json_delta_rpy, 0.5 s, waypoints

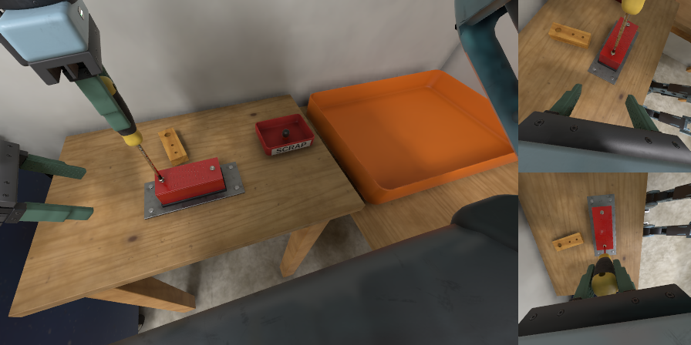R 477 92 218, -1 -2 -100, -99 -15 2, 31. L 450 205 108, 15 -55 -82, -96 -26 0, 80. Base. Camera 198 -22 398, 56 -17 -81, -30 -96 0

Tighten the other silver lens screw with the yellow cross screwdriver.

{"right": {"position": {"x": -0.5, "y": -1.1, "z": 6.4}, "rotation": {"roll": 0.6, "pitch": -0.6, "yaw": 46.0}, "grip": 0.00}, "left": {"position": {"x": 0.1, "y": 0.0, "z": 0.1}}, "base": {"forward": 0.0, "left": -0.1, "turn_left": 0.0}}
